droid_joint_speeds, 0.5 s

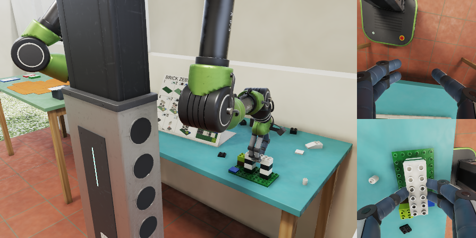R joints -9 -22 106 -6 -48 -170, 368 -180 85, -6 0 -100, -100 -3 6, 25, tips 0 -20 143, 12 22 146, -12 22 146. L joints -21 -50 127 -36 -96 -62, 131 270 138, -1 0 -100, -8 100 0, 50, tips 0 34 145, 12 -33 146, -12 -33 146. Torso joints 762. Base. Camera -503 -605 581, 68 64 -35, 68 -73 -2

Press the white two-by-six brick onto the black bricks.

[0.00, -0.01, 0.08, 0.01, -0.07, -0.01, 0.73, 0.000, -0.066, 0.027, 0.000, 0.065, 0.021, 0.000, 0.065, 0.021, 0.00, 0.00, 0.00, 0.00, 0.00, 0.00, 0.61, 0.000, 0.000, 0.000, 0.000, 0.000, 0.000, 0.000, 0.000, 0.000, 0.000, 0.000, 0.000, 0.000]
